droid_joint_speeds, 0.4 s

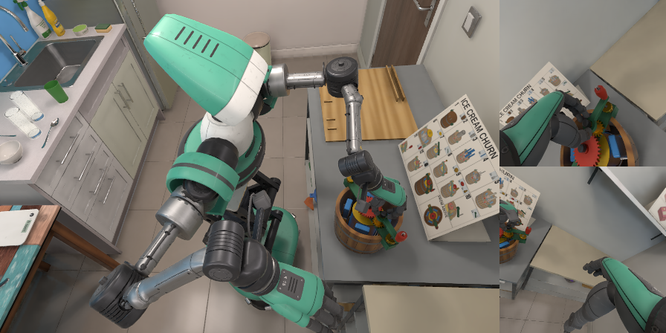R joints 74 101 -23 114 -78 94 -160, 348 -414 431, 0 0 -100, 100 -1 0, 96, tips 15 -12 123, 21 106 124, 4 106 125, -13 107 122, -28 104 102. L joints 105 10 -93 92 62 -88 89, 512 -81 221, 1 0 -100, -99 -11 -1, 18, tips 15 -31 125, 23 -64 126, 6 -64 125, -9 -40 65, -21 -39 59. Torso joints 269. Base. Camera 368 -540 1004, -29 53 -80, 94 32 -13

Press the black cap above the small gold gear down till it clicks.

[0.00, 0.00, 0.00, 0.00, 0.00, 0.00, 0.00, 0.00, 0.000, 0.000, 0.000, 0.000, 0.000, 0.000, 0.000, 0.000, 0.000, 0.000, 0.000, 0.000, 0.000, 0.000, 0.000, 0.00, 0.00, 0.00, 0.00, 0.00, 0.00, 0.00, 1.00, -0.001, -0.010, -0.004, 0.001, 0.010, -0.001, 0.000, 0.014, -0.003, 0.000, 0.000, 0.000, 0.000, 0.000, 0.000, 0.000, 0.000, 0.000, 0.000]
